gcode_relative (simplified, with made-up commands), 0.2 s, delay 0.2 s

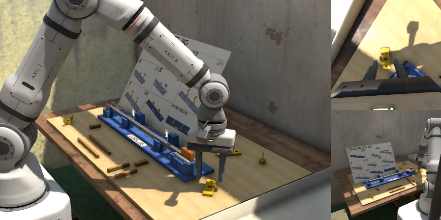R 466 -288 54, -1 0 -100, -67 74 0, 44. Base. Camera -189 -1070 632, 51 77 -37, 83 -56 0

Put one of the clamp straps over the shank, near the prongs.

G91 G1 X0.3 Y-0.2 Z-7.4
